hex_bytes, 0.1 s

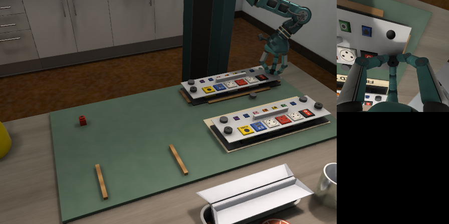R 439 642 1129, 2 100 -2, 100 -2 7, 21, tips 0 -19 150, 17 10 151, -16 9 151. Base. Camera 1457, 0 61 79, 100 1 0

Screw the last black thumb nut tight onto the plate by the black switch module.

8008008007E17E3AA6F4E800800800800800800800800800800800800
